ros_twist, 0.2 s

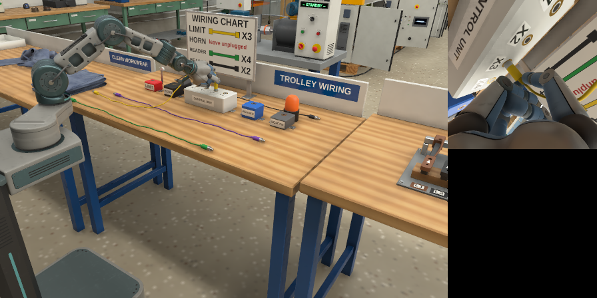R 846 -144 976, 86 -12 -50, 50 -7 86, 0, tips 0 21 129, 12 0 158, 0 -19 96, -11 0 158. Base. Camera -477 -1098 1468, 73 50 -46, 57 -82 0

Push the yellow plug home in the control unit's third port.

twist: {linear: {x: 0.000, y: 0.000, z: 0.000}, angular: {x: 0.00, y: 0.00, z: 0.00}}
gripper: {position: 0.000}
thumb: {thumb_x: 0.000, thumb_y: 0.000, thumb_z: 0.000}
index: {index_x: -0.026, index_y: 0.000, index_z: -0.016}
middle: {middle_x: 0.000, middle_y: 0.000, middle_z: 0.000}
ring: {ring_x: 0.008, ring_y: 0.000, ring_z: -0.004}
cmd_vel: {linear: {x: 0.000, y: 0.000}, angular: {z: 0.00}}
